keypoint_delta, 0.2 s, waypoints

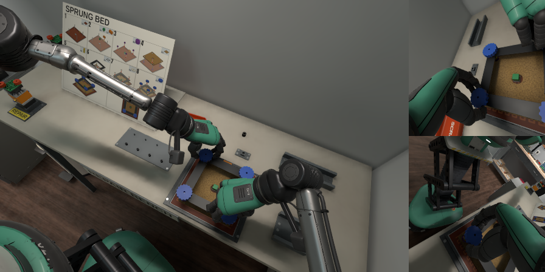R 83 544 135, 0 100 0, -100 0 -4, 37, tips 15 18 125, 24 71 126, 6 71 126, -10 40 66, -21 39 60. L 25 548 305, -1 100 0, -98 -1 -21, 36, tips 15 -23 124, 23 -73 125, 6 -73 124, -10 -40 60, -21 -40 54. Base. Camera 603, 3 83 56, 100 -4 0

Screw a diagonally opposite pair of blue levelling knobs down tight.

R500500499482500487520501515t501515497i498491498m500494498r500500497l500500497 L500500500516499515488499482t502486497i499506499m500504499r500499498l500500499 B500500500
